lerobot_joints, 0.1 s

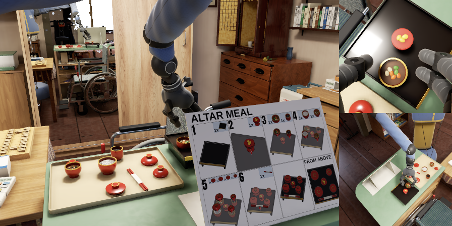R joints 106 30 -124 89 -55 -12 -112, 987 -229 123, 46 -8 -88, -17 -99 0, 68, tips 0 -46 177, 15 45 178, -15 44 178. Torso joints 692. Base. Camera 117 -639 502, 83 46 -33, 48 -87 0
{"j1.pos": 106.1, "j2.pos": 30.0, "j3.pos": -123.6, "j4.pos": 88.9, "j5.pos": -54.5, "j6.pos": -12.1, "j7.pos": -112.1, "grip.pos": 45, "thumb_x.pos": 0.0, "thumb_y.pos": -46.2, "thumb_z.pos": 176.6, "index_x.pos": 15.2, "index_y.pos": 44.9, "index_z.pos": 178.2, "middle_x.pos": -15.2, "middle_y.pos": 44.5, "middle_z.pos": 178.2, "t1.pos": 692.3, "forward.pos": 0.0, "left.pos": 0.0, "turn_left.pos": 0.0}

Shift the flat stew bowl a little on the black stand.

{"j1.pos": 106.2, "j2.pos": 31.0, "j3.pos": -123.8, "j4.pos": 93.1, "j5.pos": -53.8, "j6.pos": -16.7, "j7.pos": -110.3, "grip.pos": 45, "thumb_x.pos": 0.0, "thumb_y.pos": -46.6, "thumb_z.pos": 176.5, "index_x.pos": 15.2, "index_y.pos": 45.2, "index_z.pos": 178.3, "middle_x.pos": -15.2, "middle_y.pos": 44.8, "middle_z.pos": 178.3, "t1.pos": 692.4, "forward.pos": 0.1, "left.pos": 0.0, "turn_left.pos": 0.0}
